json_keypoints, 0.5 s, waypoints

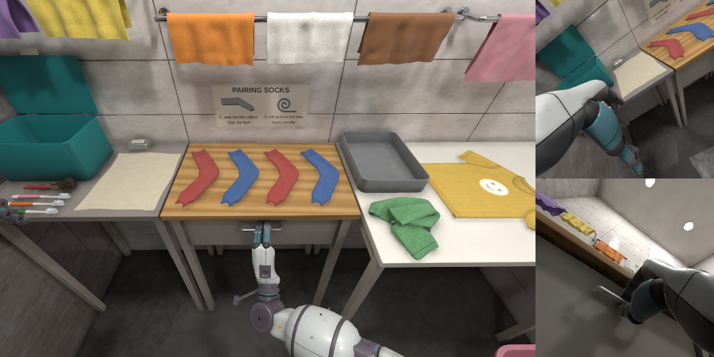R 697 18 756, 100 -1 -4, 4 0 100, 0, tips 21 47 153, 29 64 154, 6 66 153. L 495 583 974, 0 0 -100, -100 0 0, 119, tips 21 14 152, 30 -130 154, 6 -130 154. Base. Head 0 42. Camera 214 0 1417, 74 0 -67, 0 -100 0
{"right": {"points": [577.5, 19.1, 761.1, 697.1, 18.2, 746.5, 697.8, 18.1, 766.5], "thumb": [21.5, 47.0, 152.6], "index": [29.2, 64.4, 154.1], "middle": [5.7, 65.9, 153.4]}, "left": {"points": [495.2, 582.7, 1093.6, 425.7, 582.7, 973.6, 564.7, 582.7, 973.5], "thumb": [21.4, 13.6, 151.9], "index": [29.9, -129.6, 153.6], "middle": [5.8, -130.1, 154.5]}, "base": [0.0, 0.0, 0.000], "head": [0.000, 0.731]}

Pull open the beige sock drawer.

{"right": {"points": [562.3, 18.8, 762.3, 681.9, 17.9, 747.8, 682.6, 17.8, 767.8], "thumb": [24.7, 74.2, 141.8], "index": [28.7, 46.4, 146.2], "middle": [6.9, 58.7, 150.2]}, "left": {"points": [494.7, 582.6, 1093.9, 425.2, 582.7, 974.0, 564.2, 582.6, 973.9], "thumb": [21.4, 13.5, 151.9]}, "base": [-0.1, 0.0, 0.000]}
